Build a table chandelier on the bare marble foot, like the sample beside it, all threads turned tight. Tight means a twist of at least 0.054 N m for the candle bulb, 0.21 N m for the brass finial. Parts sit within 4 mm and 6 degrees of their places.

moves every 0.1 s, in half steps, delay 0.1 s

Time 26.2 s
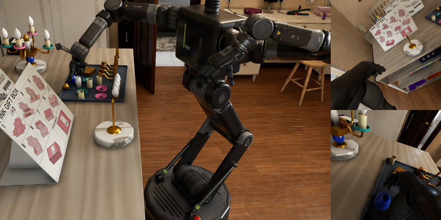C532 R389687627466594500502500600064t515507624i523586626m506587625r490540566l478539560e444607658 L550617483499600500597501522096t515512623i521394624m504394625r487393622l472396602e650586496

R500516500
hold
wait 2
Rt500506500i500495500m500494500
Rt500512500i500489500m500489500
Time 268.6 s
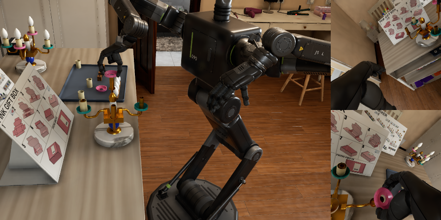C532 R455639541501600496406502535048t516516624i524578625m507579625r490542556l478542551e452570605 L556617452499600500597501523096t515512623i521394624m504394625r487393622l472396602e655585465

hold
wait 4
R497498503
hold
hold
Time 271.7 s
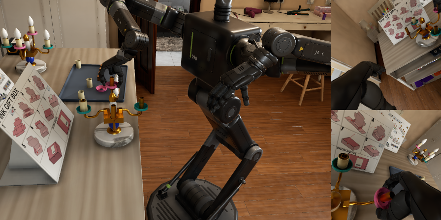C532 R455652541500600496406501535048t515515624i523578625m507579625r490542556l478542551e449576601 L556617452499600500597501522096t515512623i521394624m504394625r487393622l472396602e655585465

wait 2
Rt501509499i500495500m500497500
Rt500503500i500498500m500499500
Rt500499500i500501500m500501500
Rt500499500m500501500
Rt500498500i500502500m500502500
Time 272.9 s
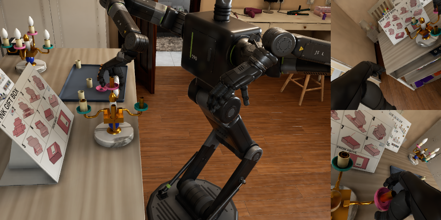C532 R455653541500600496406501535071t515504624i523590625m507590625r490540559l478540553e449576601 L556617452499600500597501522096t515512623i521394624m504394625r487393622l472396602e655585465

Rl501498504
Rr500500502l501499504
Rr500500502l500500504
Rr500500502
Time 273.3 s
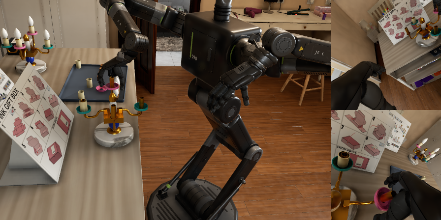C532 R455653541500600496406501535076t515501624i523592625m507592625r490540563l479539558e449576601 L556617452499600500597501522096t515512623i521394624m504394625r487393622l472396602e655585465

R497498501r500500502
R497488501r500500502
R497474501
R497456501
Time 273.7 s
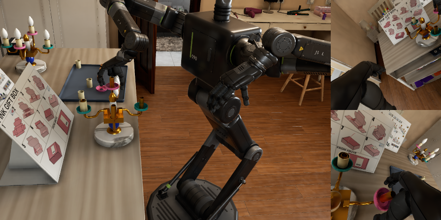C532 R455650541500600496406501535076t515501624i523592625m507592625r490540566l478539560e450575602 L556617452499600500597501522096t515512623i521394624m504394625r487393622l472396602e655585465

R495442503e514466515
R473434510500506500500
R447436520500510500500
R418460536503518499500
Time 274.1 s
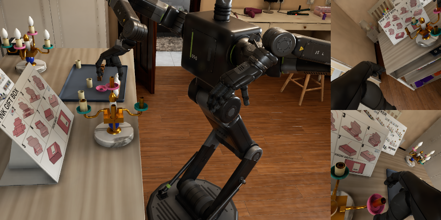C532 R450638543500600496408501538076t515501624i523592625m507592625r490540566l478539560e452569608 L556617452499600500597501523096t515512623i521394624m504394625r487393622l472396602e655585465

R403488550503522499500
R400512562502524501500
R406524568502526501500e501526555
R418536576502526501500e503526554
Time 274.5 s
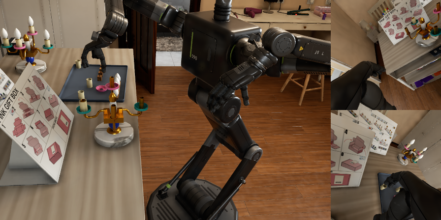C532 R432639554500600498415501553076t515501624i523592625m507592625r490540566l478539560e452574619 L555617452499600500597501522096t515512623i521394624m504394625r487393622l472396602e655585465

R430542584502528501500e505530556
R448548592502528501500e506534557
R463554597502530501500
R480558599502528501500
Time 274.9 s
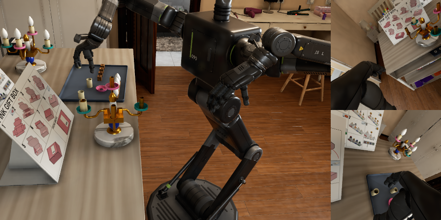C532 R421648572500600499427501568076t515501624i523592625m507592625r490540566l478539560e453580630 L556617452499600500597501523096t515512623i521394624m504394625r487393622l472396602e655585465

R493558599502526501500
R508560597502524501500
R519562597500524500500
R528566594501522498500
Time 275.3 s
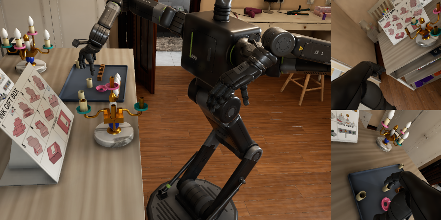C532 R421660591499600499440500580076t515501624i523592625m507592625r490540566l478539560e458589643 L555617452499600500597501522096t515512623i521394624m504394625r487393622l472396602e655585465

R532568587503520499500e536554564
R536570577503516499500e536556556 Le501496503
R533568566502514501500e532548549
R523558545500510500500e520530528
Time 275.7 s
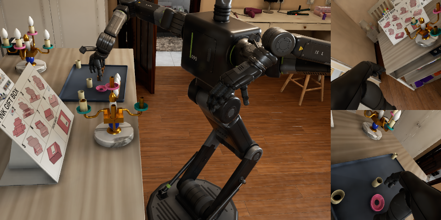C532 R428674608500600500450500586076t515501624i523592625m507592625r490540566l478539560e465599655 L556617452499600500597501523096t515512623i521394624m504394625r487393622l472396602e655585465

R511548523500506500500e508518507
R504528508e501508498
Re501504498
hold
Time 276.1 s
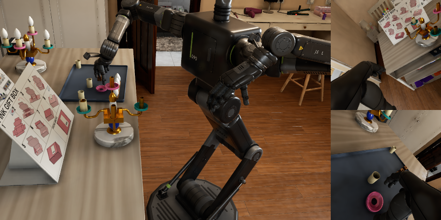C532 R430681611500600500452500588076t515501624i523592625m507592625r490540566l478539560e466602656 L555617452499600500597501523096t515512623i521394624m504394625r487393622l472396602e655585465

hold
hold
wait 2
R497498495
hold
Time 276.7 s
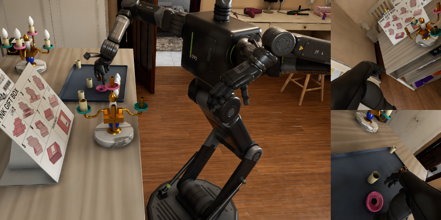C532 R430680611500600500452500588076t515501624i523592625m507592625r490540566l478539560e466602656 L556617452499600500597501522096t515512623i521394624m504394625r487393622l472396602e655585465

hold
hold
R498518499
R496536501
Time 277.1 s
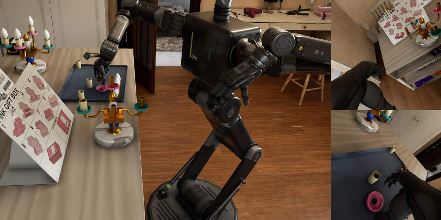C532 R430681611500600500452500588076t515501624i523592625m507592625r490540566l478539560e466602656 L556617452499600500597501522096t515512623i521394624m504394625r487393622l472396602e655585465

R496550501e491518489
R496550501e491520489
R500544500
R500530500
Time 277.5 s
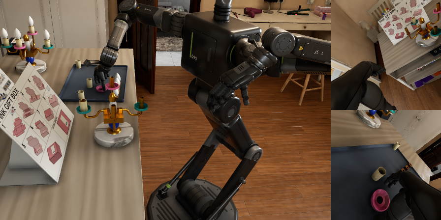C532 R430691611500600500452500588076t515501624i523592625m507592625r490540566l478539560e464605653 L555617452499600500597501522096t515512623i521394624m504394625r487393622l472396602e655584465

R500516500
hold
R499500497
hold
hold
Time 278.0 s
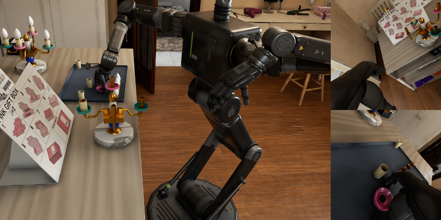C532 R430693611500600500452500588076t515501624i523592625m507592625r490540566l478539560e463606652 L556617452499600500597501522096t515512623i521394624m504394625r487393622l472396602e655584465

Rt500506500i500494500m500494500
Rt500511500i500489500m500489500
Rt500512500i500488500m500488500
Rt500511500i500489500m500488500
Rt500502500i500499500m500499500
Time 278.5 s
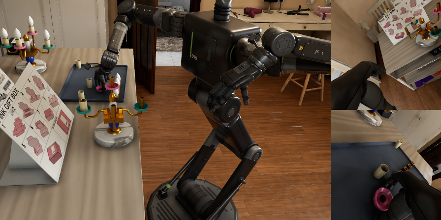C532 R430693611500600500452500588055t515512624i523581625m507582625r490540566l478539560e463606652 L556617452499600500597501523096t515512623i521394624m504394625r487393622l472396602e655584465

Rt500506500i500498500m500498500r500500498l501500498
Rt501511499i500496500m500497499r500500497
Rl501500497
R498492499t501511499i500493500m500493499r500500497
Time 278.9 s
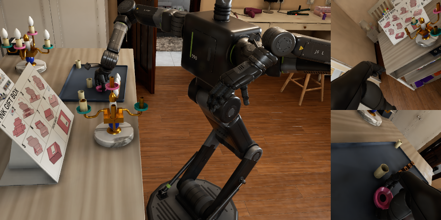C532 R430693611500600500452500588050t515515624i524580626m506580625r490540563l479539558e463606652 L556617452499600500597501523096t515512623i521394624m504394625r487393622l472396602e655584465

R498476499i499492499r500500497l501500498
R496450499t500511499r500500497l500500498
R498428499r500500497l500500498
R497408497501498498500l500500498
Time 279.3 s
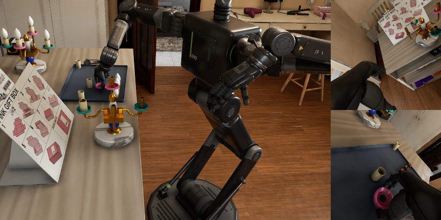C532 R430685611500600500452500588049t515514625i524578625m507579625r490540560l479539555e466604656 L555617452499600500597501522096t515512623i521394624m504394625r487393622l472396602e655584465

R496396494i500494499r500501497l500501498
R488388485500498500500
R481390475500496500500
R470396463500492500500t501512498r500501499l500501498e485472480
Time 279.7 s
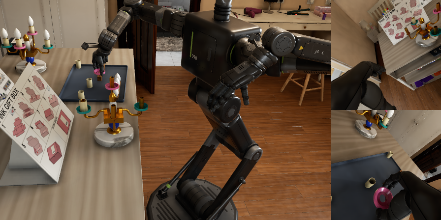C532 R428663609500600500450500587049t515514625i524578625m507579625r490541557l479540553e468601658 L556617452499600500597501522096t515512623i521394624m504394625r487393622l472396602e655584465

R461404451501488498500e473468468
R454412441503486499500e465460455
R452420434503484499500r499501499l500501499
R451426427500482500500
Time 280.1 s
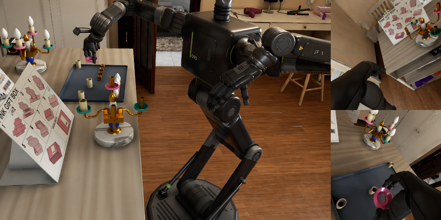C532 R420645598501600501442500582049t515514624i524578625m507579625r490541557l478541551e462594650 L555617452500600500597501522096t515512623i521394624m504394625r487393622l472396602e655585465

R451430420500480500500
R449436413500478500500
R452444410500478500500
R455448407500476500500
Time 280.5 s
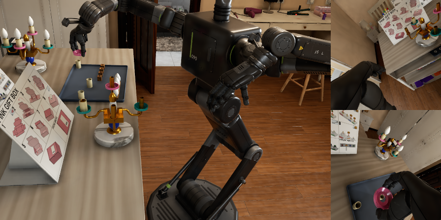C532 R410632582501600501431500573049t515514624i524578625m507579625r490542556l478542551e455587636 L556617452499600500597501522096t515512623i521394624m504394625r487393622l472396602e655585465

R459452402500474500500e477464423
R462456397500472500500
R469460395499472502500
R478464394499470502500
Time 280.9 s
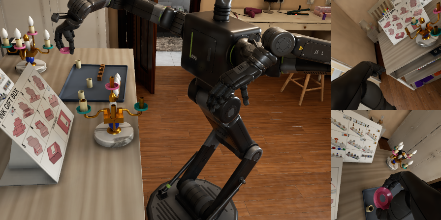C532 R403623562502600501419500559049t515514624i524578625m507579625r490542556l478542551e450581620 L555617452499600500597501523096t515512623i521394624m504394625r487393622l472396602e655585465

R487468393500468500500t502512499r500501500
R499472390500468500500e496482423
R511476390498466499500e500480424
R525478392498466499500e504482432
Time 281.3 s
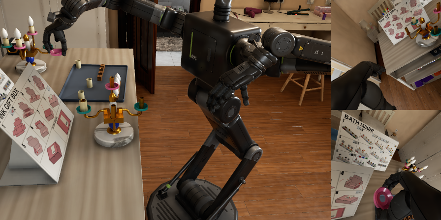C532 R402618540502600502408501539049t516514624i524578625m507579625r490543556l478542551e449577604 L555617452500600500597501523096t515512623i521394624m504394625r487393622l472396602e655585465

R537484394500464500500e505488434
R548490400500466500500e507492441
R559494404500466500500e509490446
R569496411498468499500
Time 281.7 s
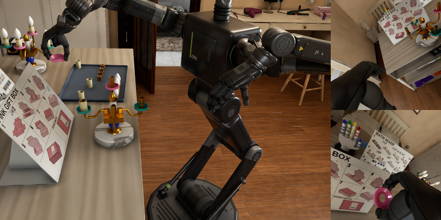C532 R412616519502600503401501517049t516514624i524578625m507579625r490543556l478542551e450575591 L555617452500600500597500523096t515512623i521394624m504394625r487393622l472396602e655585465

R578498418500468500500
R583506426500470500500
R588508430500470500500
R590510437498472499500e513492460
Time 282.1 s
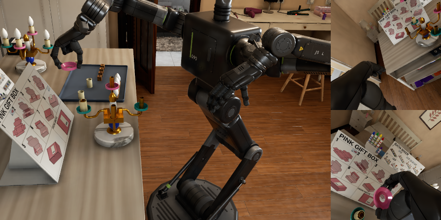C532 R428616503500600503400501495049t516514624i524578625m507579625r490543556l478542551e452574582 L556617452499600500597501523096t515512623i521394624m504394625r487393622l472396602e655585465

R593514440498474499500
R598516446500476500500
R599520450501476498500
R595526456501478498500
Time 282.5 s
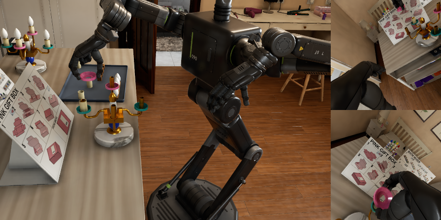C532 R448620492500600504402501478049t516514624i524578625m507579625r490543556l478542551e455574574 L556617452499600500597501523096t515512623i521394624m504394625r487393622l472396602e655585465

R590534463501480498500
R573536471500486500500e514508463
R546536482500490500500e508510475
R523528493e505506485
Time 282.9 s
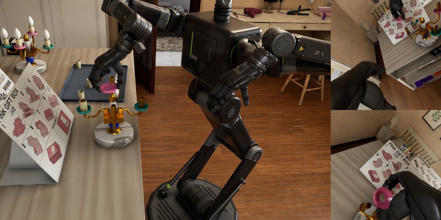C532 R463627485499600504405501467049t516514624i524578625m507579625r490543556l478542551e458576566 L556617452499600500597501522096t515512623i521394624m504394625r487393622l472396602e655585465

hold
R499504502
hold
hold
hold
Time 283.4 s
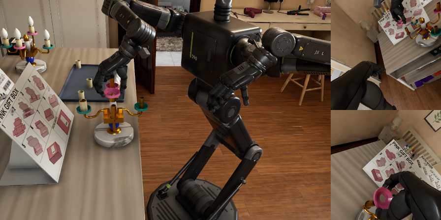C532 R464629485500600504406501467049t516514624i524578625m507579625r490543556l478542551e458576565 L556617452499600500597501522096t515512623i521394624m504394625r487393622l472396602e655585465

hold
R499498504t500512498i498494499
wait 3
R499512504
R501528504
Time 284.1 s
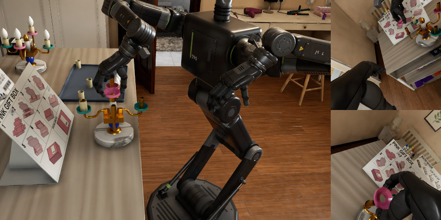C532 R464629485500600504406501467049t516514624i523578625m506579625r490543556l478542551e458576566 L556617452499600500597501523096t515512623i521394624m504394625r487393622l472396602e655585465

R500540506503500499500
R500540506
R501534504
R499524504
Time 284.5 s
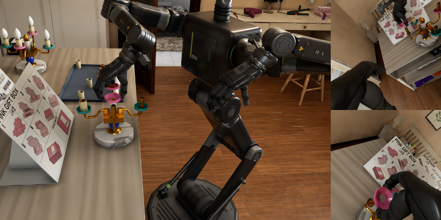C532 R464637486500600505406502467049t516514624i523578625m506579625r490543556l478542551e457580565 L556617452499600500597501523096t515512623i521394624m504394625r487393622l472396602e655585465

R499512502
hold
hold
hold
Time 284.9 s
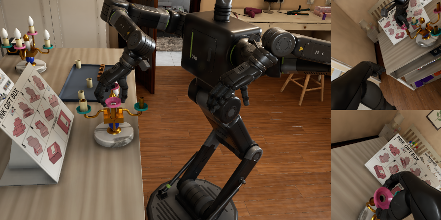C532 R464639486500600505406502467049t516514624i523578625m506579625r490543556l478542551e456581565 L556617452499600500597501522096t515512623i521394624m504394625r487393622l472396602e655585465

Rt499512499i500494500
R499500502502500501500
R499502502
R499504502502500501500
R497508501
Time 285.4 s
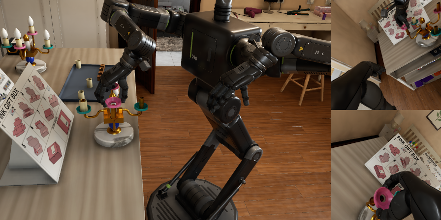C532 R465639486500600506406502467049t514514624i524578626m506579625r490543556l478542551e457582564 L556617452499600500597501522096t515512623i521394624m504394625r487393622l472396602e655585465

R497510501
R497510501
R499508504
R499508504
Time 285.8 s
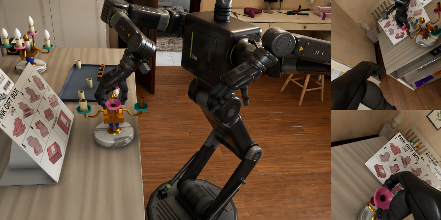C532 R464641486500600506406502467049t514514624i524578626m506579625r490543556l478542551e457583564 L556617452499600500597501523096t515512623i521394624m504394625r487393622l472396602e655585465

R499506502
Rt502512499
hold
hold
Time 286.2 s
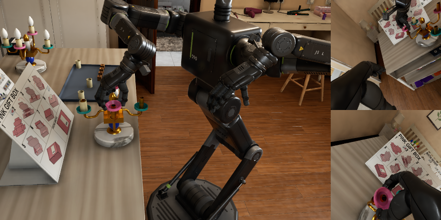C532 R465643486500600506406502467049t515515624i524578626m506579625r490543556l478542551e456583564 L556617452499600500597501522096t515512623i521394624m504394625r487393622l472396602e655585465

R499512504497500501500
R498524506495500503500
R498536506
R497538503e496516501
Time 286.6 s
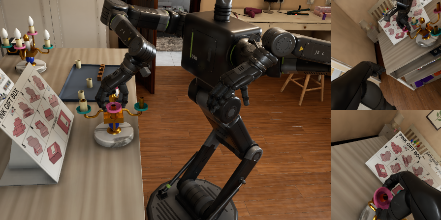C532 R464646486499600504406500467049t515515625i524578626m506579625r490543556l478542551e456586564 L556617452499600500597501522096t515512623i521394624m504394625r487393622l472396602e655585465

R497536501498500499500e499512496
R499528502
R499514502
R499504504
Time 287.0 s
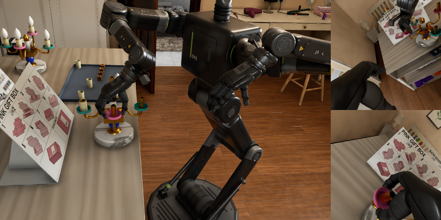C532 R464653486499600503406500467049t515515625i524578626m506579625r490543556l478542551e455588564 L556617452499600500597501522096t515512623i521394624m504394625r487393622l472396602e655584465

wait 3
Rt500506500i500497500m500497500
R497500501t499500500i500499500m500499500
Rt500499500i500501500m500501500
Rt500499500i500502500m500502500
Rt500498500i500503500m500503500
Rt500497500i500503500m500503500
Rt500493500i500507500m500507500r500500503l500498503
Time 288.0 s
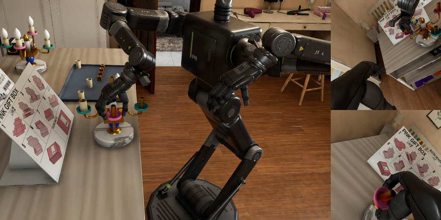C532 R464653486499600504406500467055t515512625i524581626m507581625r490543556l478542551e455588564 L556617452499600500597501522096t515512623i521394624m504394625r487393622l472396602e655584465

Rt500495500r500499504l500499503
Rm500504500r500497505l501498506
Rr500498505l501500504
Rr500500504l500500503
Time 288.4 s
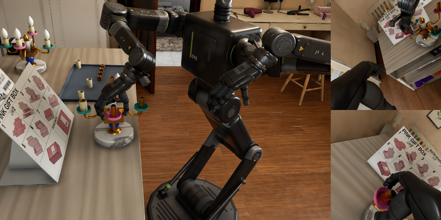C532 R464653486499600503406500467066t515507625i524587626m507588625r490541561l478540555e455588564 L556617452499600500597501522096t515512623i521394624m504394625r487393622l472396602e655584465

Rr500501503l500500502
R499494502r500500502
R499484502r500500502
R499474502l501500501
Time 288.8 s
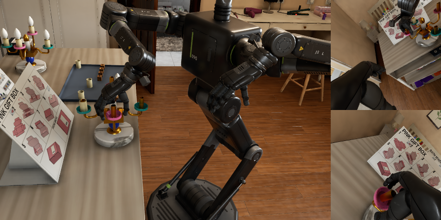C532 R464652486499600503406500467066t515506625i524587626m507588625r490541565l478540558e455587564 L556617452499600500597501522096t515512623i521394624m504394625r487393622l472396602e655584465

R497470503r500500501
R497476503l500499501
R497486503l500499501
hold
